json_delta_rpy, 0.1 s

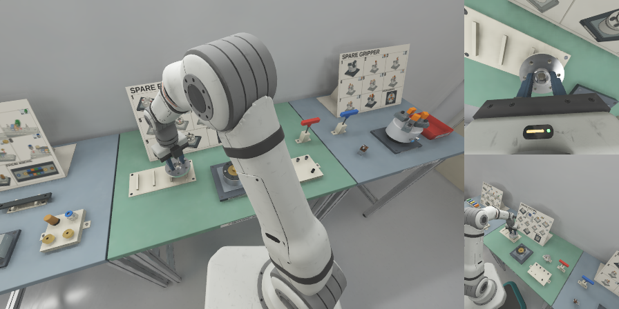R 446 357 917, -1 0 -100, 71 -71 -1, 35. Camera 2 151 1489, 65 0 -76, 0 -100 0

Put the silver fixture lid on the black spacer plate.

{"arm": {"position": {"x": -1.8, "y": -18.6, "z": 11.3}, "rotation": {"roll": 0.0, "pitch": 0.0, "yaw": -2.7}, "grip": 0.23}}
